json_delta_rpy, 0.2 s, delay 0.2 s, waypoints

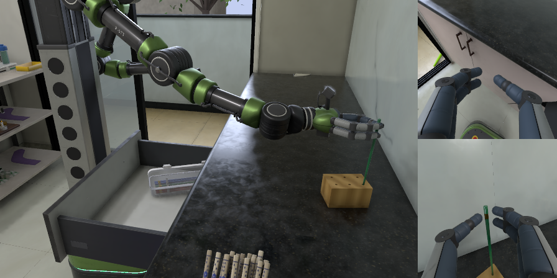R 887 -558 421, 87 -49 3, -49 -87 -1, 17, tips 0 -17 146, 12 17 147, -12 16 147. L 420 217 247, 69 32 -64, 42 -91 0, 20, tips 0 20 145, 12 -18 147, -12 -18 147. Base. Camera 557 -1309 727, -8 91 -42, 100 8 -1

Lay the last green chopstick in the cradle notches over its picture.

{"right": {"position": {"x": 0.2, "y": 0.0, "z": -0.1}, "rotation": {"roll": -0.4, "pitch": 0.7, "yaw": 0.0}, "grip": 0.07, "thumb": {"thumb_x": 0.0, "thumb_y": 6.0, "thumb_z": 0.0}, "index": {"index_x": 0.0, "index_y": -6.0, "index_z": 0.0}, "middle": {"middle_x": 0.0, "middle_y": -6.0, "middle_z": 0.0}}, "left": {"position": {"x": 0.0, "y": 0.0, "z": -0.6}, "thumb": {"thumb_x": 0.0, "thumb_y": 0.1, "thumb_z": 0.0}, "index": {"index_x": 0.0, "index_y": 0.1, "index_z": 0.0}, "middle": {"middle_x": 0.0, "middle_y": 0.1, "middle_z": 0.0}}, "base": {"forward": 0.0, "left": -0.7, "turn_left": 0.0}}
